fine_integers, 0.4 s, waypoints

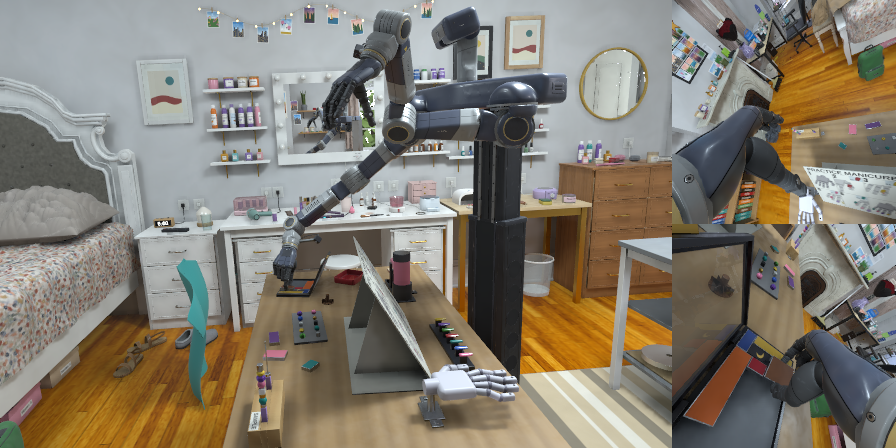R 506 -419 27, 14 3 -99, 62 77 11, 21, tips 15 22 124, 15 72 125, 7 45 63, -10 43 56, -22 42 51. L 569 167 602, 0 0 -100, -100 0 0, 96, tips 15 12 123, 21 -106 124, 4 -106 125, -13 -107 122, -28 -104 102. Base. Camera 1115 1052 595, -48 -85 -21, -87 50 -5
50599,-41942,2661,10124,28443,1109,2147,1492,2175,12419,1497,7173,12504,652,4470,6294,-1011,4310,5583,-2214,4234,5084,56900,16699,60190,-22210,22210,58,9600,1508,1198,12309,2108,-10565,12424,400,-10619,12530,-1251,-10691,12154,-2811,-10437,10222,0,0,0

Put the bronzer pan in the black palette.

50602,-41955,2681,10125,28442,1110,2073,1496,2116,12418,1503,7229,12503,652,4471,6286,-1023,4333,5572,-2179,4234,5074,56894,16711,60193,-22213,22210,65,9600,1508,1198,12309,2107,-10565,12424,400,-10619,12530,-1251,-10691,12154,-2811,-10437,10222,-14,8,1
